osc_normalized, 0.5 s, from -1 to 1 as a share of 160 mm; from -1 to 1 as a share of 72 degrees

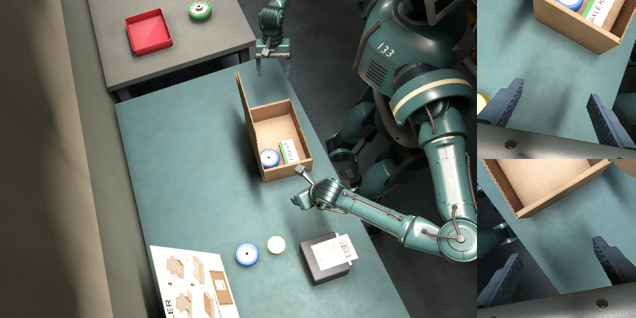R 359 -213 159, 5 23 -97, 98 -21 0, 86. L 345 250 145, 15 -44 -89, -94 -35 2, 78. Base. Camera 505 745 1290, 2 -49 -87, -98 14 -10

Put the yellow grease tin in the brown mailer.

[0.000, 0.000, 0.000, 0.000, 0.000, 0.000, -0.56, 0.351, 0.342, -0.243, 0.075, 0.101, 0.540, -0.41, 0.000, 0.000, 0.000]
